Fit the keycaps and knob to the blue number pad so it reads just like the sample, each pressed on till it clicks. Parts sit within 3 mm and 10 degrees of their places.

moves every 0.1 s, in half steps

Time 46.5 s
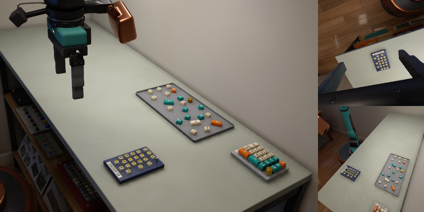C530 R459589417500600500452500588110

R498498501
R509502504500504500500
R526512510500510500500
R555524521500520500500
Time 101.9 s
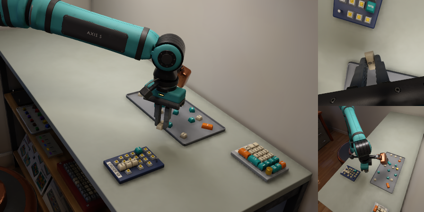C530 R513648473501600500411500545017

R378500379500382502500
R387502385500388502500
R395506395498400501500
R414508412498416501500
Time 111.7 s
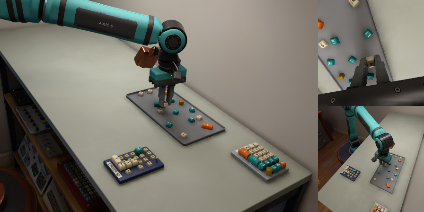C530 R516649506500600501412501453017

R424496349498612500500
R424496349498612500500
R424498349498612501500
R426498349498612500500
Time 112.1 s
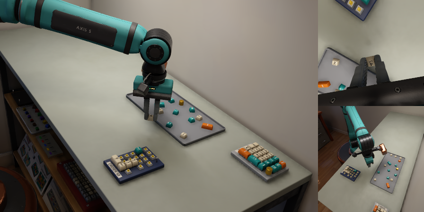C530 R503648479500600500402500520017

R430502358500606500500
R435504372498596500500
R447508393498580500500
R456508414498564500500
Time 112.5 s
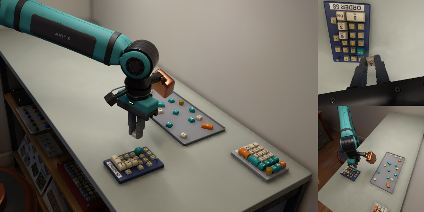C530 R494649458500600500427500568017

R469512439498546500500
R477512458500530500500
R487510476500516500500
hold
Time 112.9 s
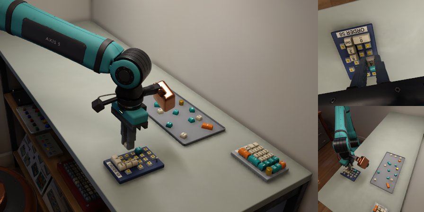C530 R490651450500600500443500582017

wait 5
R498498501
hold
hold
R498508500
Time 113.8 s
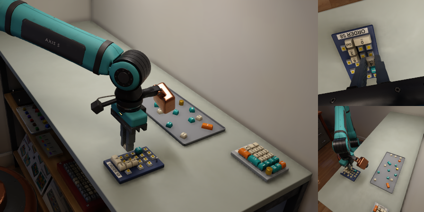C530 R489652449500600500443500582017

R498516500
R498524500
R498524500
R498518501
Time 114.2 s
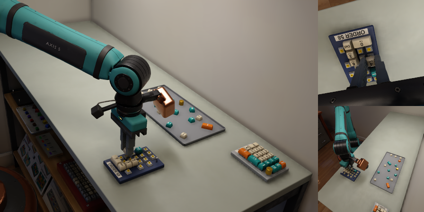C530 R490656449500600500443500582017

R498512501
hold
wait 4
R496496499
hold
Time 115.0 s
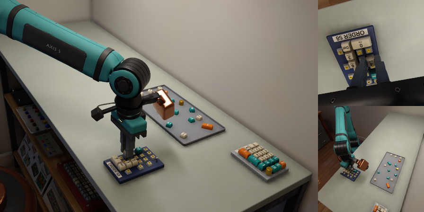C530 R490657449500600500443500582017

hold
hold
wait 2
R498498500500500500510
R498498500500500500505
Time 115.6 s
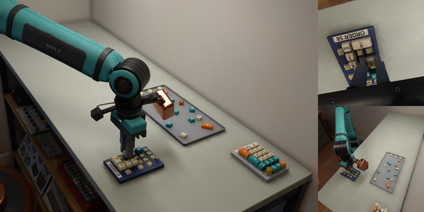C530 R489657449500600500443500582025

hold
hold
R498492501
R498480501
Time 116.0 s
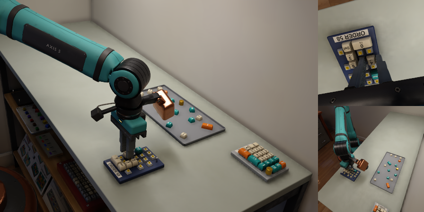C530 R489657449500600500443500582022

R498476501
R500480502
R500488502
hold
